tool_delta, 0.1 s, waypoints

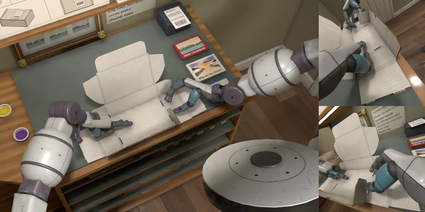R 96 1386 856, -72 58 -38, -47 1 88, 41, tips 22 27 154, 30 88 155, 6 89 154. L -189 1441 732, -10 99 -6, -86 -11 -51, 0, tips 37 -102 107, 38 -183 112, 7 -50 80. Base. Camera 2261, 3 85 52, 100 -3 0

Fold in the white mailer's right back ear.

R463530449500500500500t500500500i500500500m500500500 L501503508493500502500t498500501i503511513m500500500 B500500500
